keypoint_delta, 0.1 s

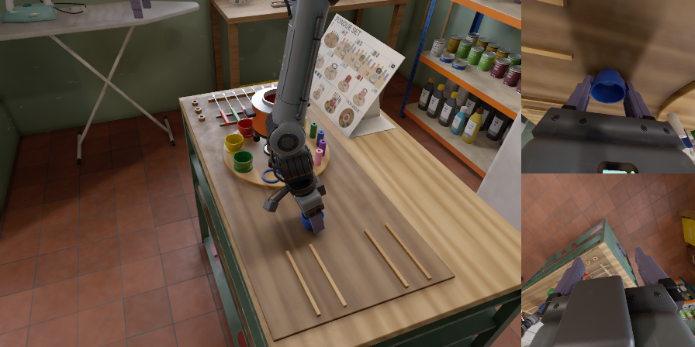R -403 417 1340, 0 100 0, 4 0 100, 94. L 132 698 637, 28 95 10, -34 0 94, 57. Base. Camera 735, 0 65 76, 100 0 0

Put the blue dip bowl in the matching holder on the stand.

L499481500502500494498500506 B500500500
